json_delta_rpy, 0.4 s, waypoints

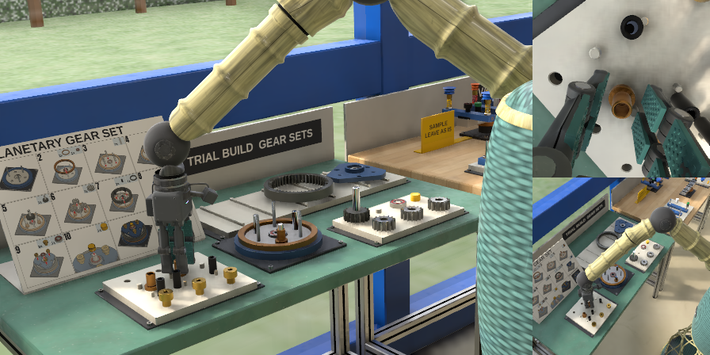R 786 88 50, 0 0 -100, -45 89 0, 36. Camera -224 1076 615, 59 -75 -28, -79 -61 -6

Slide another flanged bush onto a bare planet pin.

{"arm": {"position": {"x": 0.0, "y": 0.8, "z": -0.4}, "grip": 0.06}}
